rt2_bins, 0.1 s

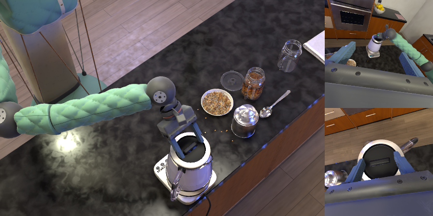R 1028 -16 259, 65 1 -76, 1 -100 0, 72. L 635 241 576, 82 -44 -37, -42 -90 13, 110. Camera 1465 -472 1470, -42 34 -84, 65 76 -2

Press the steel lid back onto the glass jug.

0 128 128 129 128 128 128 81 128 128 128 128 128 128 0
